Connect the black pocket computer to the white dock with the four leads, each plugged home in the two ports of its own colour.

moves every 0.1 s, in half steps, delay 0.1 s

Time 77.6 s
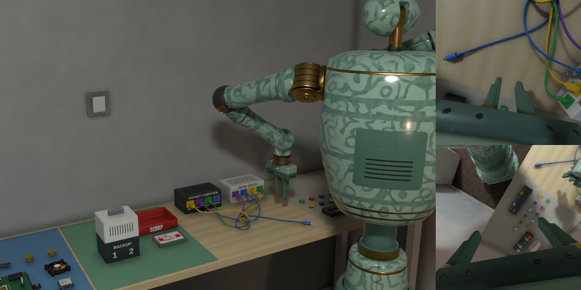C516 R632616703500600499404500527110e696536681 L558688711501600501446499584026e505589688

L563506456500590500500
L563506456500586500500
L562508457500574500500
L558508458500556500500
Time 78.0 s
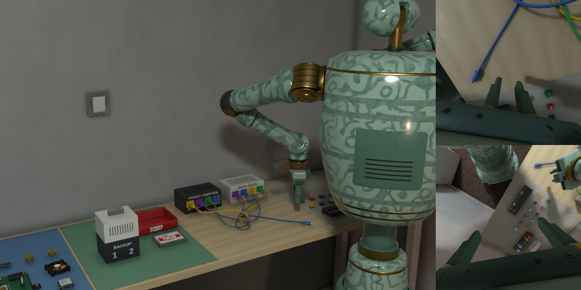C516 R632616703500600499404500527110e696536681 L572690702500600500510500599026e512594694

L545504469500530500500
L530502478500512500500
L513500490
hold
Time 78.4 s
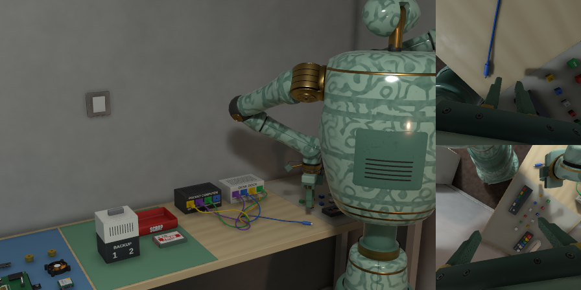C516 R632616703500600499404500527110e696536681 L581691695500600500537500593026e519599697

hold
L494502487
L488504473
L478512455500498500500
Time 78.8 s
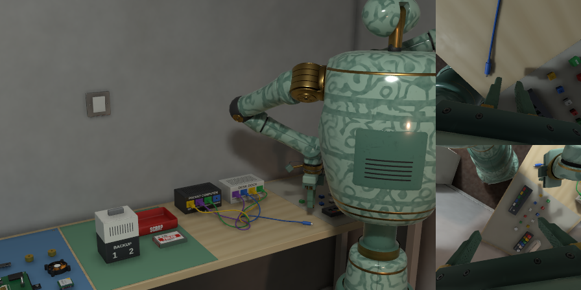C516 R632616703500600499404500527110e696536681 L582691694501600500537500593026e519600697

L473522446e485508481
L479534459
L487542477
L496540491
